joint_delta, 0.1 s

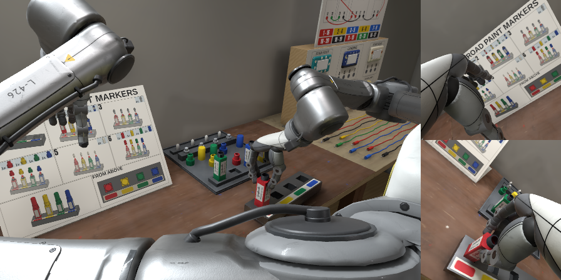R joints 58 56 -48 137 -130 98 -104, 465 -139 107, 0 -1 -100, 100 8 0, 23, tips 15 30 134, 26 70 135, 7 70 135, -11 47 61. L joints 64 61 -39 123 61 -98 65, 635 228 274, 0 0 -100, -100 0 0, 104, tips 9 10 133, 25 -112 135, 7 -113 135, -11 -113 131. Torso joints 691. Base. Camera 41 371 530, 70 -56 -44, -61 -79 3

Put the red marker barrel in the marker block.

R489500492500484491499485t501512497i499494499m500493498r500500500 B500500500
